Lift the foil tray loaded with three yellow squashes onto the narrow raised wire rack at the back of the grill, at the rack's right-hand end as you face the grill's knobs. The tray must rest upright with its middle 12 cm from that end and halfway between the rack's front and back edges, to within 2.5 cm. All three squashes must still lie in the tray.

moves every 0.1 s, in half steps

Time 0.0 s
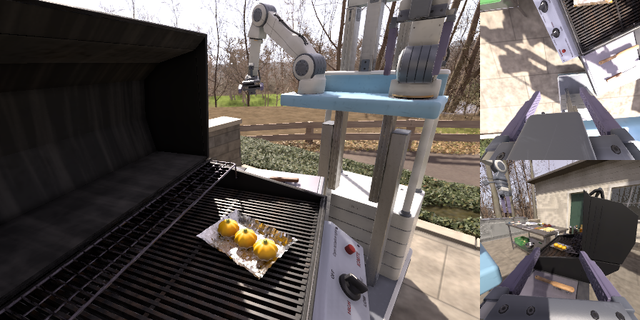C521 R506522511494507400400507506080e525448558 L592508394500600500426500568080e634421449

hold
L494502499499498503500
L486506497496498505500
L470514494492494513500
L451524492487490520500
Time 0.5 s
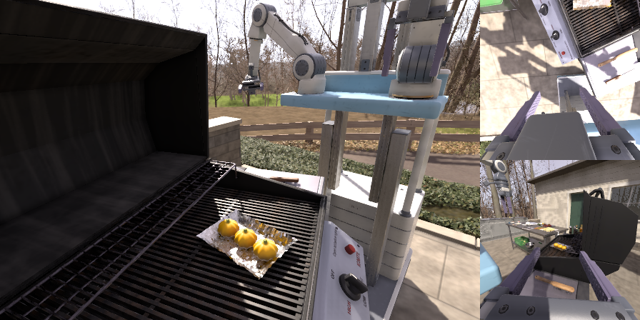C521 R506522511494507400400507507080e525448558 L590509394497600498426499567080e634421450

L435532488483484528500
L422536484479480533500
L416538481478478536500
L416538481479474538500
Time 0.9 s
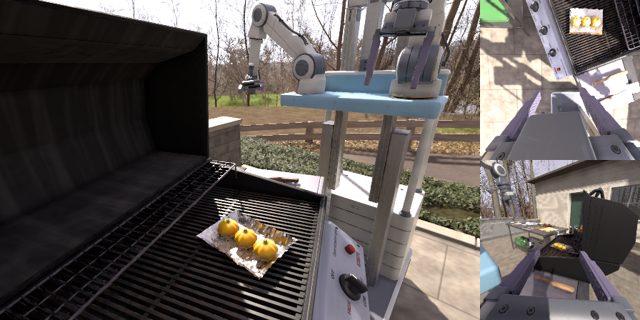C521 R506522511494507400400507507080e525448558 L578514391481597487420493559080e634421449

L417538480482472538500
L420538481485470539492
L422540480488468537500
L424542479490468535484
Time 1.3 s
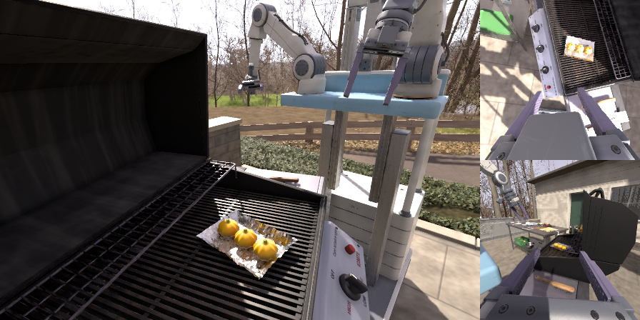C521 R506522511494507400400507507080e525448558 L565521388465590474414480547072e630421446

L426544479493466536500
L427548481495466537491
L427552481497464535500
L427556484500464536492
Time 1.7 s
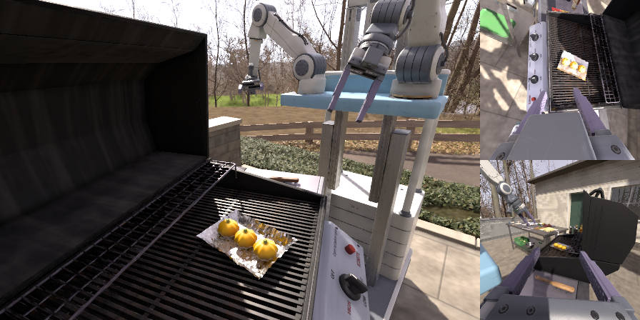C521 R506522511494507400400507507080e525448558 L553529385454581463412464530054e620423439

L425562485504464536500
L425568485506464534491
L425574485510464534500
L426578486512464533492
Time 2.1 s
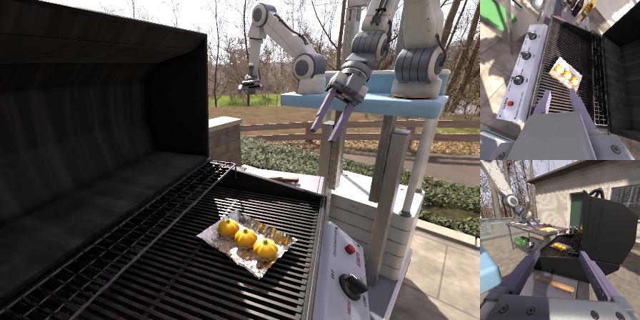C521 R506522511494507400400507507080e525448558 L542538382449574456415449513037e604430430

L427582488514464532500
L429584487515464531491
L432586488518464531500
L435588488518464531491
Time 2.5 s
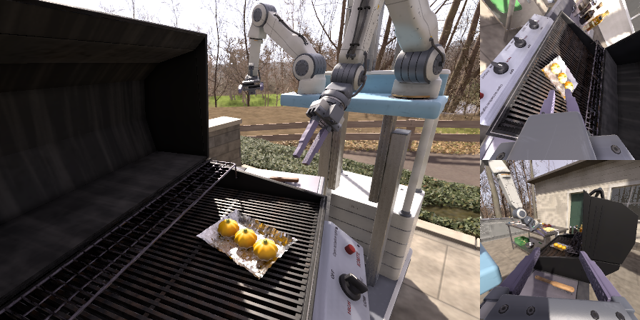C521 R506522511494507400400507507080e525448558 L529554380446568450427433489020e586442424

L436586487518464531500
L439584488517464529500
L443578487517466529500
L449570488516468528500
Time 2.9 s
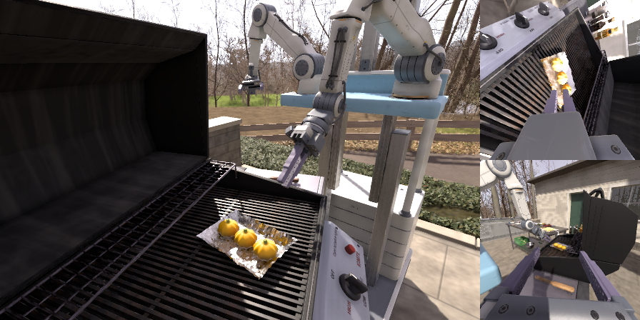C521 R506522511494507400400507507080e525448558 L518568378445564446444424468011e573457422

L459556489514474522500
L470540491510482515500
L482524495507488510500
hold
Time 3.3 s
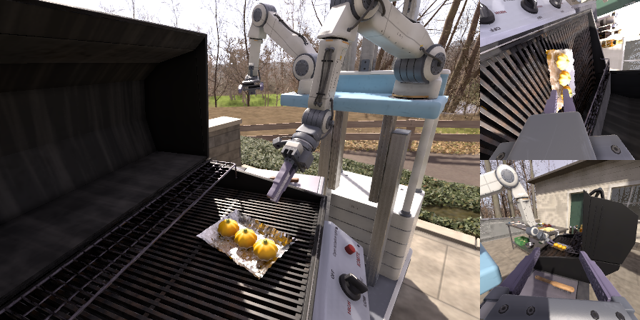C521 R506522511494507400400507507080e525448558 L513575376446562443456422457011e567466421

hold
hold
L499502498
L497508495
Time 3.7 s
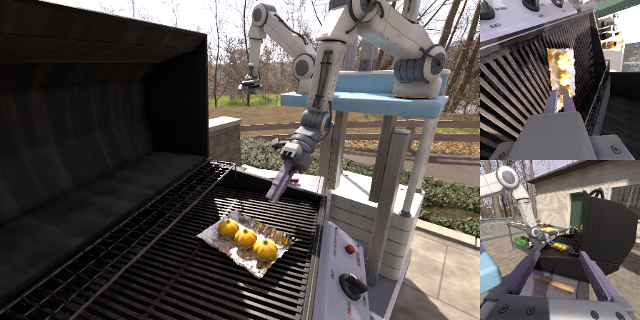C521 R506522511494507400400507506080e525448558 L512576376446562443458421455011e567467421

L494520492503500498500
L487538484509500492500
L483554478516500485500
L479558476519500482500
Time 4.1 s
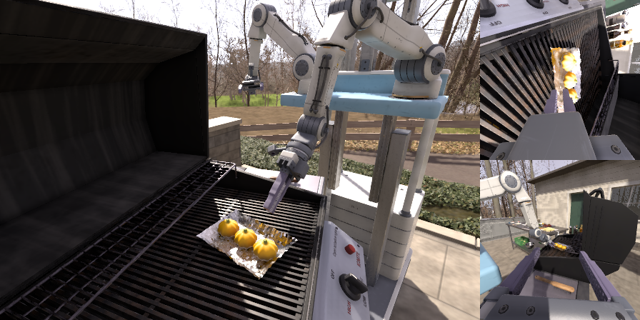C521 R506522511494507400400507507080e525448558 L510582373449567446454426451011e566470419

L479554476519500482500
L480544477514500488500
L482534481
L485524484
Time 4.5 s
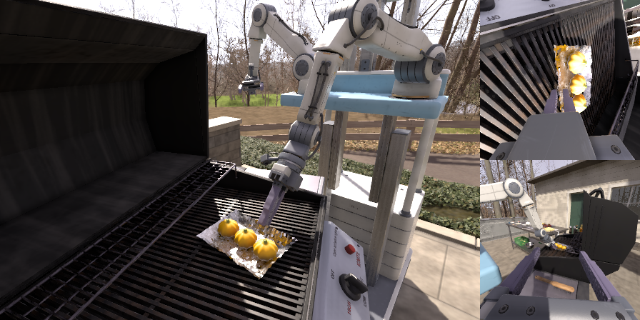C521 R506522511494507400400507507080e525448558 L507590369454574451449433446011e565476416

L490516488502500499500
L493510490
L498508497502500499497
L499506498500500500500
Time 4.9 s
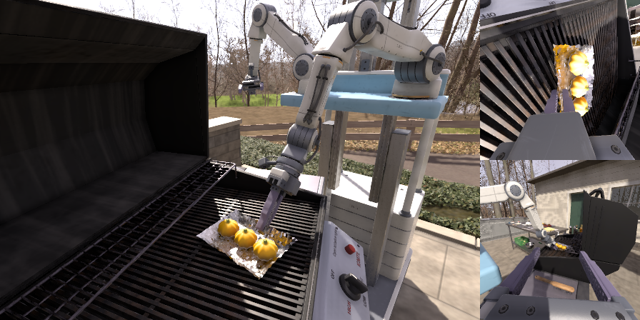C521 R506522511494507400400507506080e525448558 L506591368454575452449434445010e565479415

hold
hold
L500502500
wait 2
L500504500500500500503
L500506500499500498503
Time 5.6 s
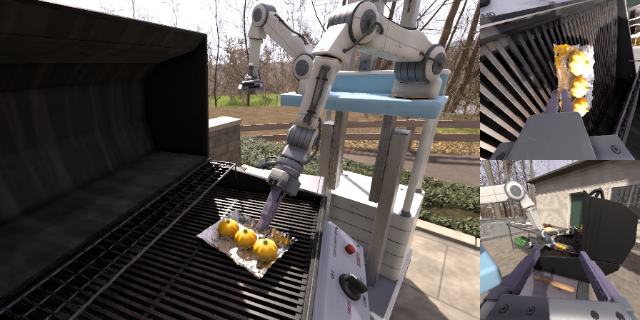C521 R506522511494507400400507506080e525448558 L506592368454575452449433446007e565479415

L500506500501500497497
hold
L500504500502500499504
hold
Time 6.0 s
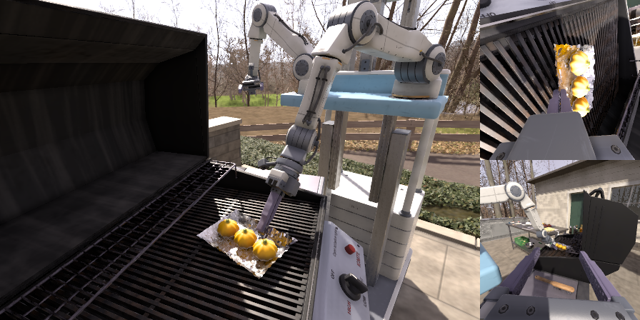C521 R506522511494507400400507506080e525448558 L505592368455575452449434445002e565479415

L503504501500500500500
hold
hold
hold
L502502499495500503500
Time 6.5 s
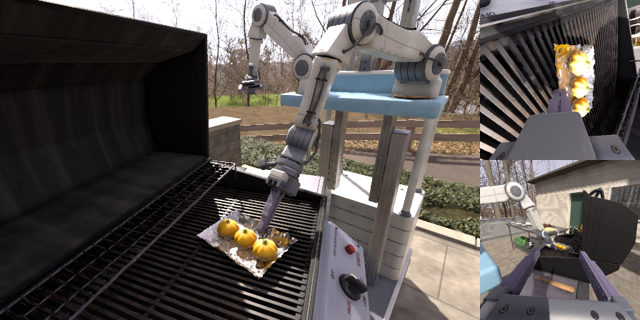C521 R506522511494507400400507507080e525448558 L505592368455575451449434446002e565479415

L502500499491500508500
L502498499488500510500
L500496500488500510500
L500488500489500509500
